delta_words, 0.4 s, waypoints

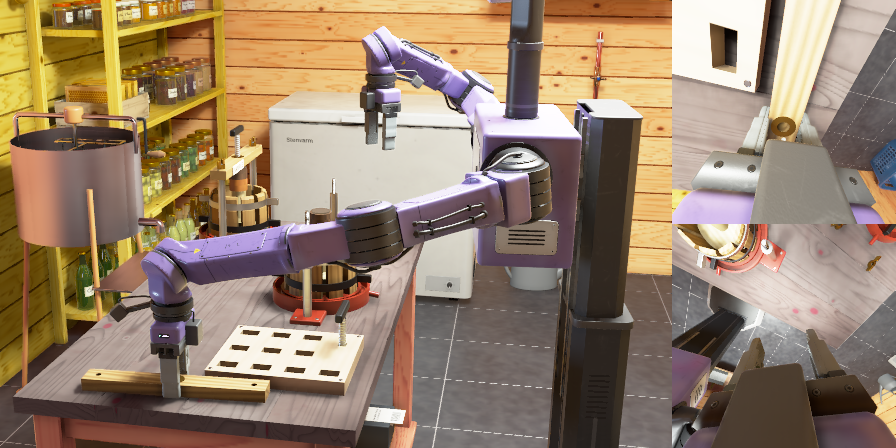R 101 412 2039, 0 100 0, -48 0 87, 62. L -267 698 1401, 0 100 0, -13 0 -99, 40. Base. Camera 712, 0 28 96, 100 0 0

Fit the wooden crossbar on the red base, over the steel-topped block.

R right 0 tipaway 0 L right 7 up 97 away 14 tipaway 0 close 10 B500500501
